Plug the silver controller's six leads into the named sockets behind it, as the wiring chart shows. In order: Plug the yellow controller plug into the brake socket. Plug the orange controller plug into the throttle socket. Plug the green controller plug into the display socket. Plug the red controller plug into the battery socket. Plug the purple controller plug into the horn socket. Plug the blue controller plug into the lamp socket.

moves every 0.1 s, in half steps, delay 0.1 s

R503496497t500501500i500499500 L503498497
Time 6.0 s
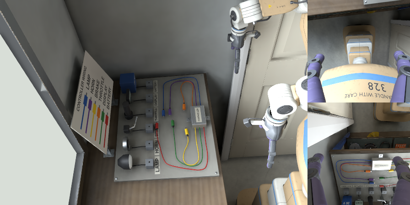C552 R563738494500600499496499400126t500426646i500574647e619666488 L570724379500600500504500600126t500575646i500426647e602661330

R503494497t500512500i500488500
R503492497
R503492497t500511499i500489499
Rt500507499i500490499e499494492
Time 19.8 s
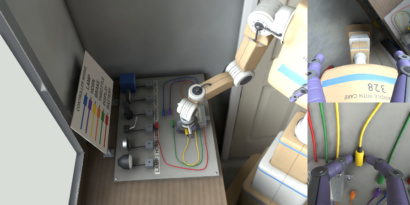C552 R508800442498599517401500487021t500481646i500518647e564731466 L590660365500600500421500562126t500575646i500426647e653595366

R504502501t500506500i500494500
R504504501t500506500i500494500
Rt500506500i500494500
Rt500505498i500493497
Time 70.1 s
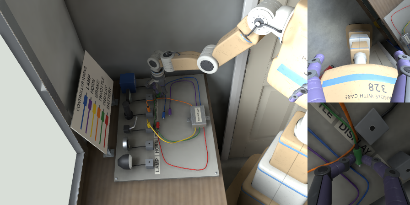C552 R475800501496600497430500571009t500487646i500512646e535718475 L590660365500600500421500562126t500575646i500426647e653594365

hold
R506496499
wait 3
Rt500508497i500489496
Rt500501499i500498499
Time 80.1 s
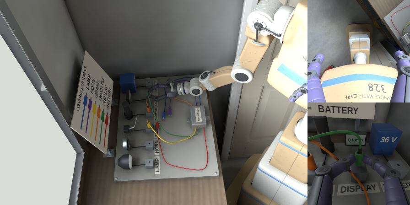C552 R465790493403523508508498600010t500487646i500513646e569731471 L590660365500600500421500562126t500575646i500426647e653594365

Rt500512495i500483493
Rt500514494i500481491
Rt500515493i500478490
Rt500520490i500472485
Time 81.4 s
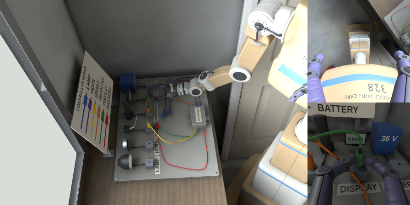C552 R464791493403523508508498600008t500489645i500513646e567731472 L590660365500600500421500562126t500575646i500426647e653594366

R504514501
R504516501
R504516501
hold
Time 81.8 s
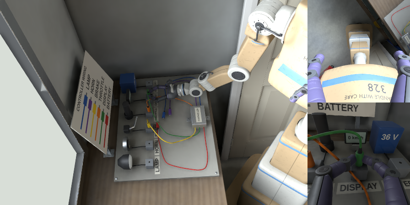C552 R464792493403523508508498600008t500489645i500513646e565730473 L590660365500600500421500562126t500575646i500426647e653594366

hold
R504502501
R504494501
R503492503
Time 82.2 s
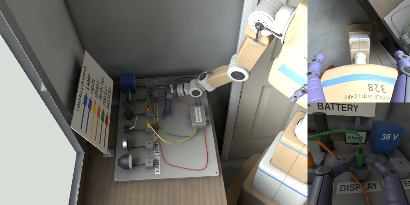C552 R465792493403523508508498600008t500489645i500513646e565730473 L590660365500600500421500562126t500575646i500426647e653594366

hold
R504494501t500524487i500466480
Rt500526485i500463476
hold
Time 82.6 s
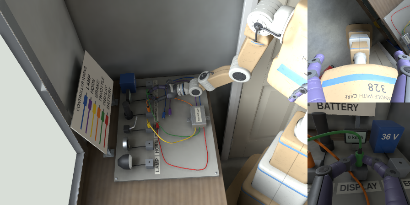C552 R465792493403524508508499600008t500489645i500513646e567731472 L589660365500600500421500562126t500575646i500426647e653594366

hold
Re503498513
hold
Rt500525486i500464478e503498515
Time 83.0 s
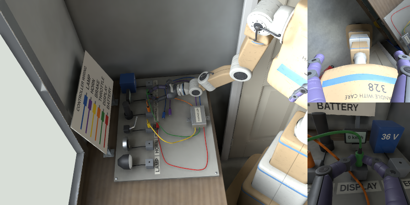C552 R465792493403524508508498600008t500489645i500513646e568731473 L590660365500600500421500562126t500575646i500426647e653594365

R503496500t500515492i500476487
Rt500499498i500496497
R503498500t500490500i500508500
Rt500489501i500510501
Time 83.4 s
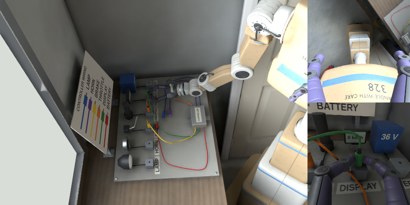C552 R465792493403524508508499600011t500486645i500513646e568730475 L590660365500600500421500562126t500575646i500426647e653594365

R507496498t500490501i500511501
R510494498t500496501i500505501
R516492500i500501500
R521490499t500501500
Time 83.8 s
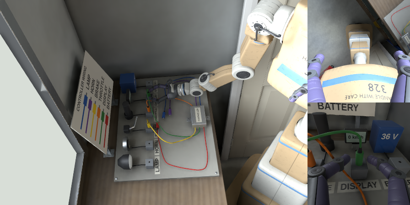C552 R466792493403524508508499600030t500476646i500523647e569730474 L590660365500600500421500562126t500575646i500426647e653594365

R525488497
R531486494
R535482492
R537476489503498500500e550498499
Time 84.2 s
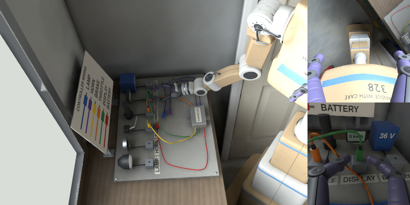C552 R471790492403524508508498600029t500477646i500522646e576731474 L590660365500600500421500562126t500575646i500426647e653594365

R540472486507498498500e554496500
R538470482511496496500
R532468480516494493500
R527466476522492489500
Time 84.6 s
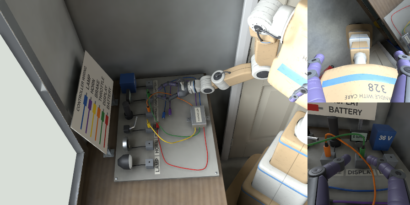C552 R479784489404527508506492600029t500477646i500522646e588730473 L590660365500600500421500562126t500575646i500426647e653594365

R524466473524490486500
R518466471524488483500
R514464467525486482500
R511462468525486479500e522490518
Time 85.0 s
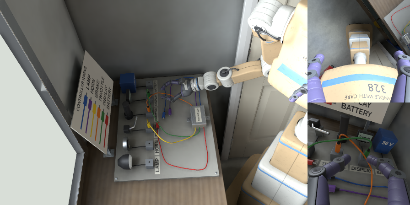C552 R483778483407537506496474596029t500477646i500522646e598728472 L590660365500600500421500562126t500575646i500426647e653594365

R508464465522486477500e512492526
R505464463523486475500e501496521
R499466463523484475500e487502513
R496466463522482474500
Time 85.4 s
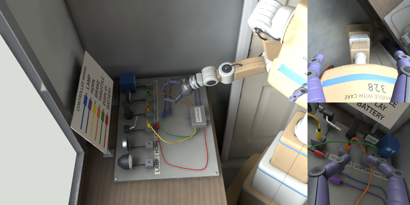C552 R484771475415552505480459589029t500477646i500522646e601726476 L590660365500600500421500562126t500575646i500426647e653595366

R495468462520482470500
R490470461521482468500
R489472460521480468500
R487472459519478467500e424516489
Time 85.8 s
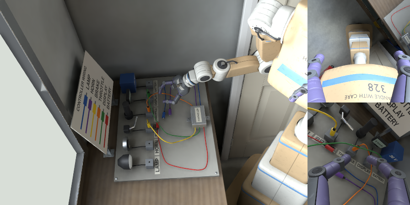C552 R482765467427569503458452577029t500477646i500522646e593728478 L590660365500600500421500562126t500575646i500426647e653595366

R488474461519476464500
R485478462519476464500
R483482460520474462500
R480484458519472461500
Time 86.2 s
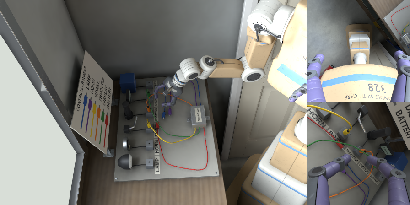C552 R479761458447584503434456560029t500477646i500522646e576731471 L590660365500600500421500562126t500575646i500426647e653594365

R479490459517470460500
R479496462517468460500
R483502468519468461500
R486508476519466461500
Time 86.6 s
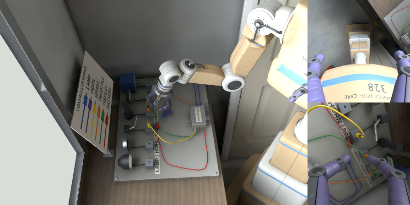C552 R475761449472596506411471537029t500477646i500522646e555729459 L589660365500600500421500562126t500575646i500426647e653594365

R490514484516466464500
R495516491513472469500
R499514494510476475500
R500510497507482482500
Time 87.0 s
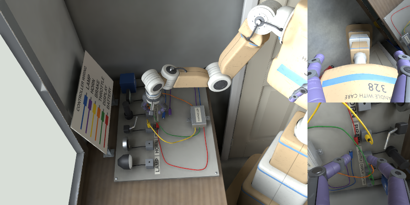C552 R473765446495599515401493512029t500477646i500522646e540723455 L590660365500600500421500562126t500575646i500426647e654594365

R503506500503488490500
R503502500502494494500
R503498500501498498500
hold
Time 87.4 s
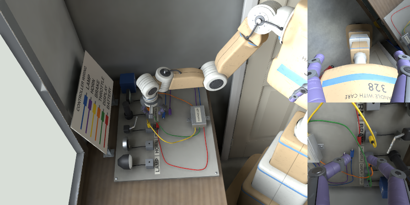C552 R473766446501598518400501504029t500477646i500522646e536720454 L590660365500600500421500562126t500575646i500426647e654594365

hold
R511516512500508500500
R518538522500516500500
R523546529499518502500
R524544530499518502500
